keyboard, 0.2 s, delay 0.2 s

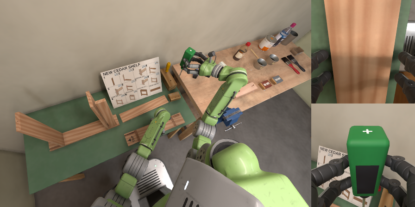R 228 547 522, -71 33 63, 65 -3 76, 34, tips 19 -21 144, 18 29 147, -18 28 147, -18 -22 143. L 124 1014 288, 0 100 -1, 40 -1 -92, 101, tips 18 59 147, 18 -59 147, -18 -58 147, -18 58 146. Base. Camera 1035, 10 90 43, 99 -11 0

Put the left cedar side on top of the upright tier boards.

R> x15 L> f1 middle 0 0 -1
